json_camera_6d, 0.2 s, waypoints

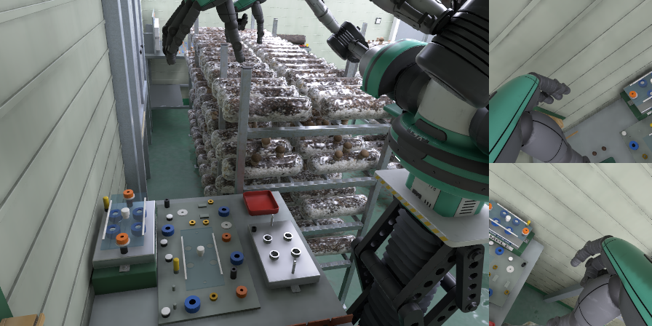R -3 -358 945, -6 87 48, -98 5 -21, 53, tips 15 -1 124, 16 90 124, 6 44 74, -10 40 66, -21 39 60. L -65 -183 558, -6 87 48, 97 -6 22, 96, tips 15 12 123, 21 -106 124, 4 -106 125, -13 -107 122, -28 -104 102. Base. Camera 720, 6 -87 -48
{"right": {"position": [-0.003, -0.358, 0.945], "rotation": [0.204, 0.486, -0.850, -0.977, 0.047, -0.208], "gripper": 0.053, "thumb": [0.015, -0.001, 0.124], "index": [0.016, 0.090, 0.124], "middle": [0.006, 0.044, 0.074], "ring": [-0.010, 0.040, 0.066], "little": [-0.021, 0.039, 0.060]}, "left": {"position": [-0.065, -0.183, 0.558], "rotation": [-0.221, -0.484, 0.847, 0.973, -0.057, 0.222], "gripper": 0.096, "thumb": [0.015, 0.012, 0.123], "index": [0.021, -0.106, 0.124], "middle": [0.004, -0.106, 0.125], "ring": [-0.013, -0.107, 0.122], "little": [-0.028, -0.104, 0.102]}, "base": [0.000, 0.000, 0.000]}

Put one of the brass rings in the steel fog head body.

{"right": {"position": [-0.008, -0.313, 0.933], "rotation": [0.182, 0.487, -0.854, -0.981, 0.037, -0.189], "gripper": 0.036, "thumb": [0.015, 0.011, 0.114], "index": [0.016, 0.077, 0.108], "middle": [0.006, 0.044, 0.075], "ring": [-0.010, 0.040, 0.066], "little": [-0.021, 0.039, 0.059]}, "left": {"position": [-0.065, -0.183, 0.559], "rotation": [-0.221, -0.484, 0.847, 0.973, -0.057, 0.222], "gripper": 0.096, "thumb": [0.015, 0.012, 0.123], "index": [0.021, -0.106, 0.124], "middle": [0.004, -0.106, 0.125], "ring": [-0.013, -0.107, 0.122], "little": [-0.028, -0.104, 0.102]}, "base": [0.000, 0.000, 0.000]}
